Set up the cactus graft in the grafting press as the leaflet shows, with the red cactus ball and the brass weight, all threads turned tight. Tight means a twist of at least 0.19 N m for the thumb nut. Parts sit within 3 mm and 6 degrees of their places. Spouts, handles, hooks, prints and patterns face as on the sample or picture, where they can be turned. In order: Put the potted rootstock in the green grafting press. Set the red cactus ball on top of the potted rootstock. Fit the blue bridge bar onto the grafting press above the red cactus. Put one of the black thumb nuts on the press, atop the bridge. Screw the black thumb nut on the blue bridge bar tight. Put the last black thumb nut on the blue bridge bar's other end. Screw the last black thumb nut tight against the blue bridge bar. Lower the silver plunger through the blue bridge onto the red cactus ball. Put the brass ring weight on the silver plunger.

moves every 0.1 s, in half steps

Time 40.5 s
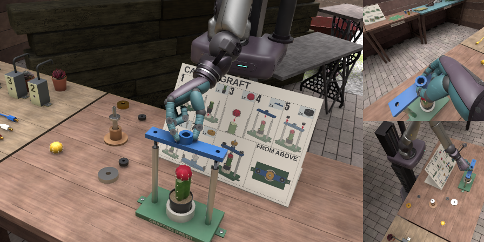C532 R509601401511574433401500484013t515527624i515566625m507545563r490542556l478542551e548488481

R498512504
R499512503
R499512503
R498512504
R498512504
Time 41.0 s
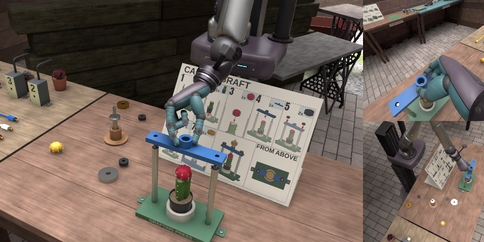C532 R509604401510574433401500485013t515527624i515566625m507545563r490542556l478542551e548490478

R498514504
R501514504
R499512503
R499512503
R499512503
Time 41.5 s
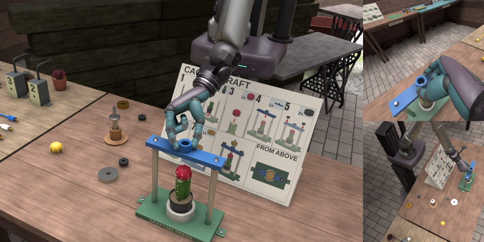C532 R509607401510574433401500485013t515527624i515566625m507545563r490542556l478542551e547492476

R499512503
R499508503
hold
hold
hold
R498500504499502498500t503511498i502488497r500501500
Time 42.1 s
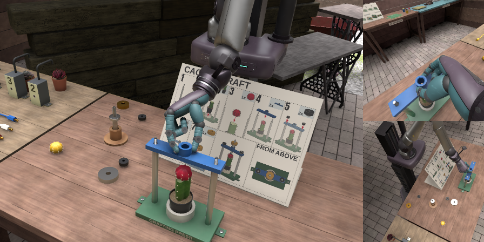C532 R509609401510574433401500485013t515527624i515566625m507545563r490542556l478542551e547493474

R499500503499504498500t501504499i501496499r500501500
Rt500499500i500501500r500499500
Rt500497500i500503500r500499500
Rt500495500i500505500
Rt500489500i500512500m500499505r500499504l500498503
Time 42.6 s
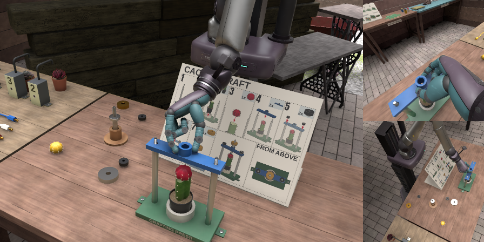C532 R509609401509573433401501487017t515525624i515568625m507545563r490542556l478542551e547493474

Rt500491500i500509500m500498507
Ri500507500m500499508r500499507l501498506
Ri500501500m500500506l501499503
R499496506t500498500i500502500r500500504
R497482517m500501502r500500502l500500502
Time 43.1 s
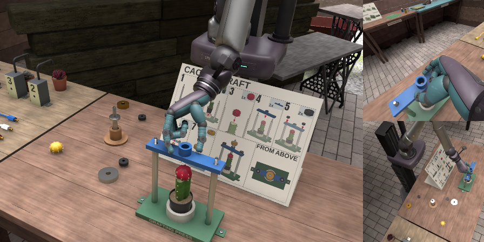C532 R509609401509573433401501487031t515515624i515579625m507543573r490540563l478539556e547493474

R495464528r500500502
R491448547r500500502
R487446562503504501500l501500502
R480474581504514499500m499500501
R473512596508528497500
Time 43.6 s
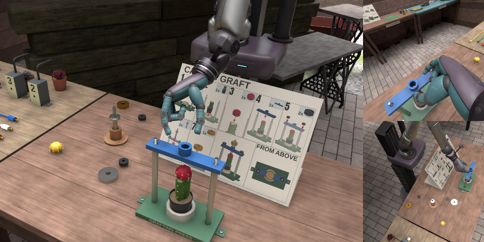C532 R507601410508574433401501489033t515514624i515580625m506544574r490540566l479539559e547486484

R462552604512538497500
R451576602514546495500
R440588597514548495500
R431594593514550495500
R425596588515550497500
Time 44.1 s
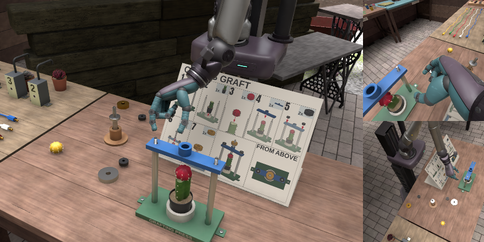C532 R497615429492579440402504518033t515514624i515580625m506544574r490540566l479539559e548492476

R419596584515550497500
R418596583515548497500
R417596581515548497500
R419592577514546495500
R423588572512544497500e463588436
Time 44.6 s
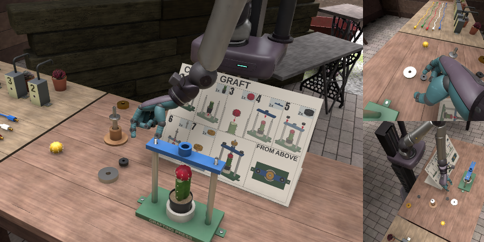C532 R482633444477585452412503547033t515514624i515580625m506544574r490540566l479539559e542507460

R434572560511536498500
R450556547509528499500
R470534530506518498500
hold
hold
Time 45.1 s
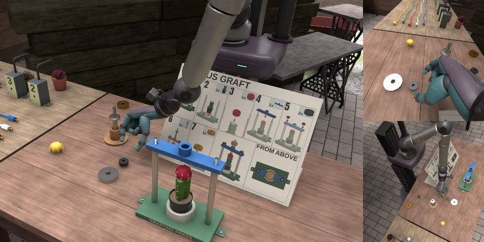C532 R471646454469588463424500565033t515514624i515580625m506544574r490540566l479539559e536518453

hold
hold
R495518496
R488536489
R483554482
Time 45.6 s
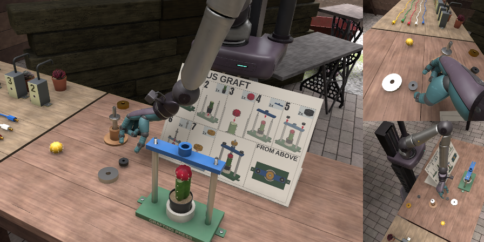C532 R470647454469588464424500565033t515514624i515580625m506544574r490540566l479539559e536521452

R482562481
R483558482
R485548486
R490530492
R493516497
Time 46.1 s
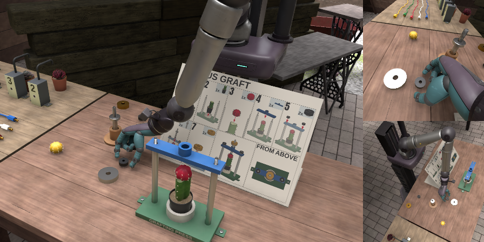C532 R467658450469588464424500565033t515514624i515580625m506544574r490540566l479539559e532531448

hold
hold
hold
R501498502500502500500t500506500i500494500
R501498502499502498500t500512500i500488500
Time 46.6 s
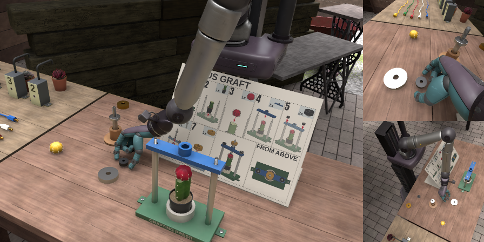C532 R467659450469588464425500566029t515517624i515577625m506544574r490540566l479539559e532532447

Rt500512500i500488500
R499498503500498500500t500510500i500488500
R499500503t500509500i500489500
Rt500506501i500497500
Rt501503499i501495498m500500499r500500499
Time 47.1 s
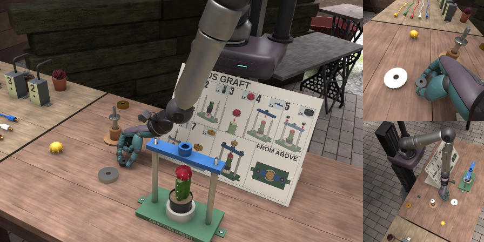C532 R467659450469588464424500565013t515527625i515566626m506544574r490540566l479539559e532532447

Rt501510497i502488496m501500497r500500497l500500497
Rt502515494i503483494
Ri502485495m500500497r500500497
R499496503t501517495i502483495m500500497r500500497l501501498
R499482503m500500497l501501498
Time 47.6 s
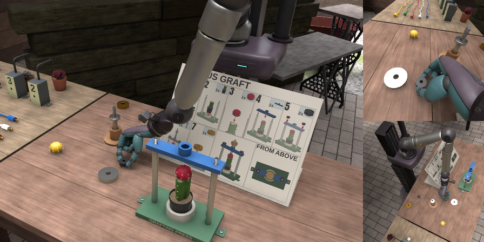C532 R467659450469588464424500565012t515527624i515565625m506544570r490540562l479540556e532532447

R499466503m500500497r500500497l501501498
R499450503m500500497l500500498
R502440499500498500500m500500497r500501497l500500498
R507426488500496500500
R513414477500492500500m500500497r500501498l500501498
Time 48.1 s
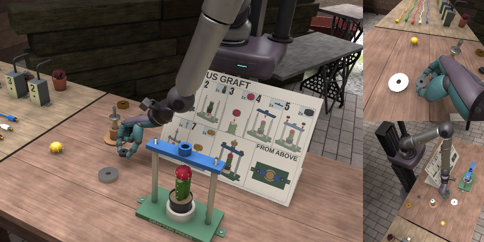C532 R467648449470588464423500564012t514527624i515565625m507544566r490541558l479541553e533523451

R524400461500488500500
R531392450500484500500m500501498r500501498
R537388441500482500500
R538386435500482500500
R540386434500480500500
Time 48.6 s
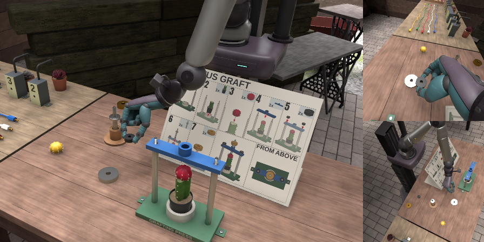C532 R474627438474588461417500556013t514527624i515565625m507545563r490542556l478541551e538504463

R541386433500480500500
R542390430500480500500
R547394427500480500500e516442569
R550402420498480501500
R556414416500480500500
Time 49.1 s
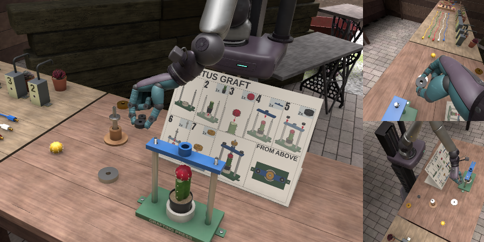C532 R483606423479588458410500544013t514527624i515565625m507545563r490542556l478541551e541490478

R556438416500482500500
R555464424500484500500
R542494445500488500500
R525514469
R510516486
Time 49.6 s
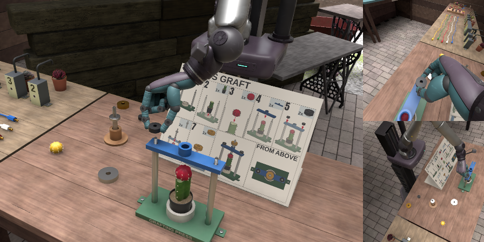C532 R492602410483588456407499536013t514527624i515565625m507545563r490542556l478541551e542489479

R502510496497498499500
hold
hold
hold
hold
R499502503
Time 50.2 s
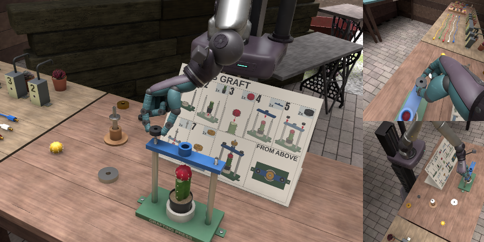C532 R492603410483588455406500535013t514527624i515565625m507545563r490542556l478541551e543490478

R499506503
R499510503
R499512503
R499512503
R499512503
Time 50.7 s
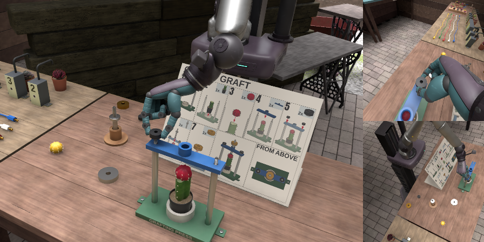C532 R492605410483588455406500535013t514527624i515565625m507545563r490542556l478541551e543491477

R499512503
R499514503
hold
R499506503
hold
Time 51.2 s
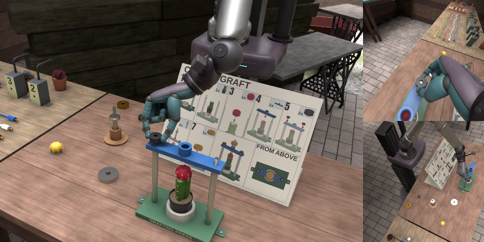C532 R492607410483588455407500535013t514528624i515565625m507545563r490542556l478541551e543492475

hold
Rt501512497i502486496r499501500
Rt501504499i501495499r500501500
R498498501506490501500t500499500i500501500r500499500
R498498501511478502500t500497500i500503500r500499500
R497498499517466503500t500495500i500505500
R496498501519460504500t500487500i500513499m500499505r500500503l500499501
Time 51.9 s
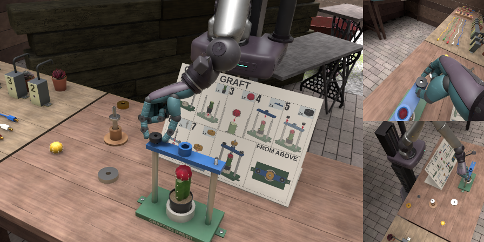C532 R492607409487590459403497524019t515523624i515570626m507545563r490542557l478541551e542492476

R496498501519456504500t500491501i500511500m500498507r500499504l500498505
R497498502519454504500i500506500m500498508r500499507l500499504
R498498501521454503500m500500506
R497496499522454504500r500500504l500500502
R497498499522454504500
